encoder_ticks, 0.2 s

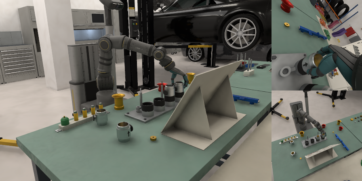R joints 36 14 61 101 -3 36 -18, 492 192 100, 2 -2 -100, 77 64 1, 46, tips 14 9 105, 19 68 105, 3 67 105. Torso joints 429. Base. Camera 1139 -804 419, -68 68 -28, 71 70 -4
2460,2204,2745,3200,2018,2456,1842,46,14,9,105,19,68,105,3,67,105,429,0,0,2048

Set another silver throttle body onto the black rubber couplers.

2465,2197,2749,3192,2024,2469,1839,31,17,48,93,17,41,98,4,54,102,429,0,0,2048
